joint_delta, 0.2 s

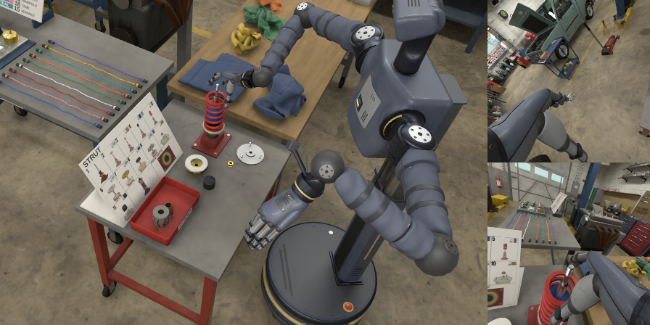R joints 60 63 -91 116 12 -83 136, 530 -353 275, 41 4 -91, 47 -86 18, 96, tips 15 -12 123, 24 106 124, 6 106 126, -10 40 66, -22 39 59. L joints 94 84 -70 117 70 -91 55, 470 429 552, 0 0 -100, -91 -42 0, 96, tips 15 12 123, 21 -106 124, 4 -106 125, -13 -107 122, -28 -104 102. Torso joints 860. Base. Camera 694 1038 1512, -14 -64 -76, -99 8 11

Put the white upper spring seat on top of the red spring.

R538525533546551467455500t500499500i500500500m500500500r500500500l500500500 L500500500500500501500500 B500500500
